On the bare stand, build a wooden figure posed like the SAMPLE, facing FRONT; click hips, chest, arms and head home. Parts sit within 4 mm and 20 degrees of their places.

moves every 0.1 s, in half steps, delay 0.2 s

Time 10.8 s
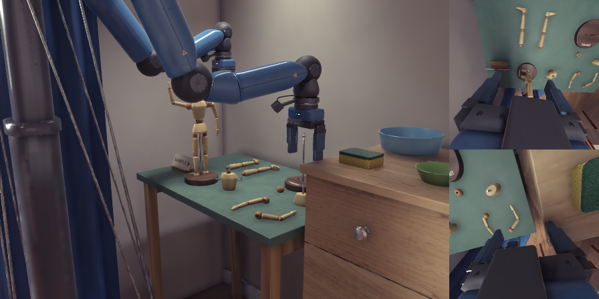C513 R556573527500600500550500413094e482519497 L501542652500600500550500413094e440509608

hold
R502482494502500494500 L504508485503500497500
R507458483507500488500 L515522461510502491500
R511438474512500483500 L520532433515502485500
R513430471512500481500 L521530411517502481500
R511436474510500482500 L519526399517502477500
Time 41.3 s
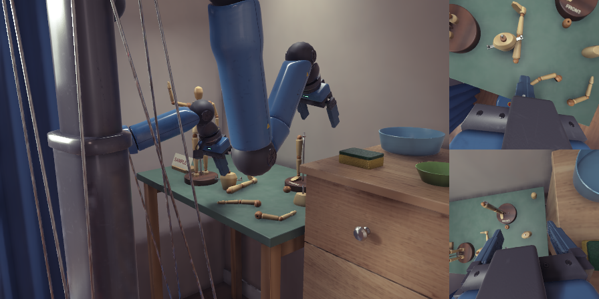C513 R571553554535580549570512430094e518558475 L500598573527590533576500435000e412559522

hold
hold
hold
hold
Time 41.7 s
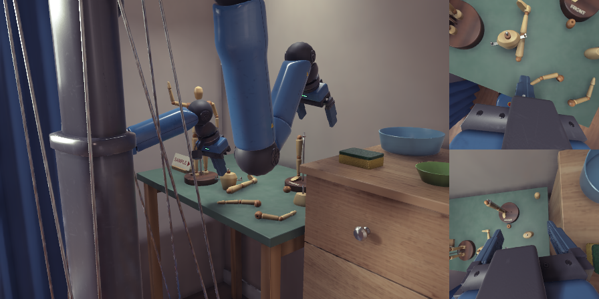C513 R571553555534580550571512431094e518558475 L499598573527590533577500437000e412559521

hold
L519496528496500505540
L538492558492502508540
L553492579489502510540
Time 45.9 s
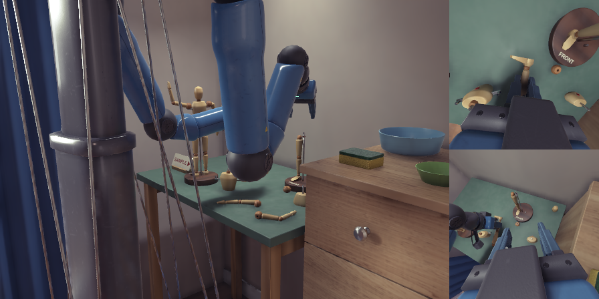C513 R557549561522568570596497473043e513560466 L533605598521598503584483449016e456551550

R465498515507470483500 L522460483461474485500
R476498509505478489500 L522458483461472483500
R484500506503486493500 L522458483461472483500
R489500506502490496500 L523458486462474486500
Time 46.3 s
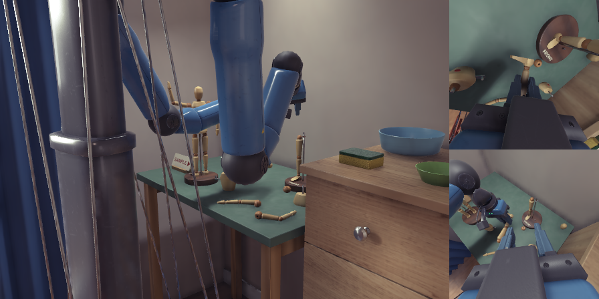C513 R549548565512562578599483498043e511560464 L538597594534592480589462476016e457550555

R492500503501494498500 L523458488462474486500
R497498501501498498500 L523456486461472483500
L523456486461472483500
R498498499 L523456488461474485500
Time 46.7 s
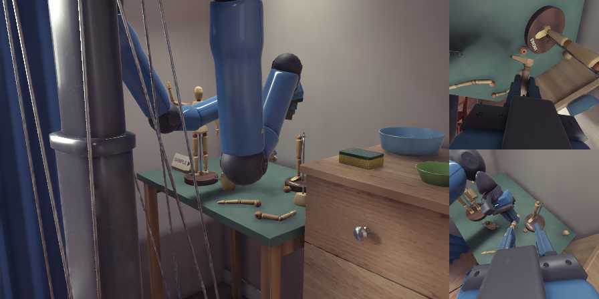C513 R547549566509561579598480504043e510560463 L543587591550579464586449508016e456549557

L522456490462474486500
R500500500 L519460491467476486500
L517466492471478487500
L514476493478484491500
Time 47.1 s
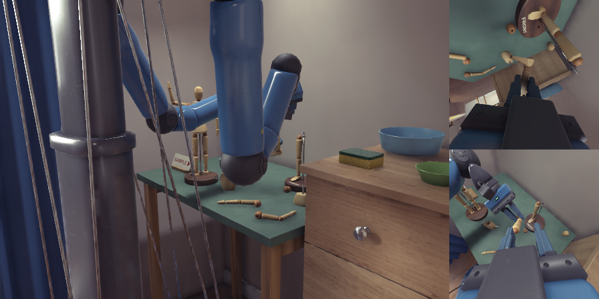C513 R547548566509561579598480504043e510560463 L548578588566560455575447540016e453550557

L509484495485490494500
L505488498491494496500
L503492499494496498500
hold
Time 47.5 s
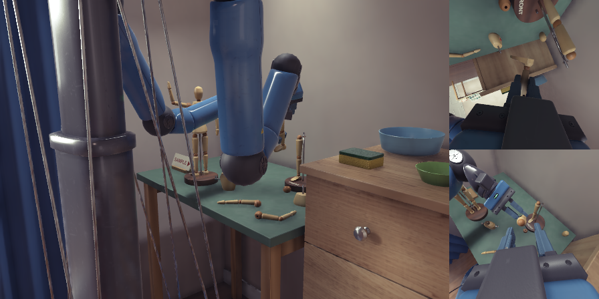C513 R547548566509561579598480504043e510560463 L550573587575549455566450556016e452551556

L500498500
L500498500500500500500
hold
R499502502
R501512518501498498500
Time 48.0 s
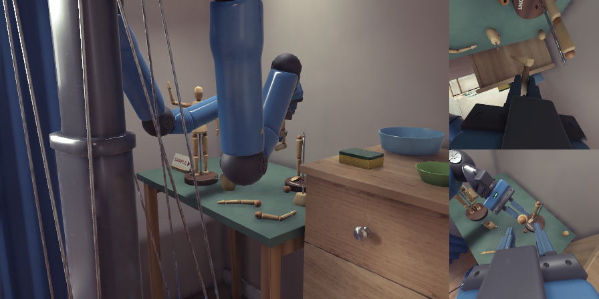C513 R547548566509561579598480504043e510560463 L551572587576547455565451558016e452551556

R500524535501496498500
R502530542 L500500500
R503532543500498500500
R503528538
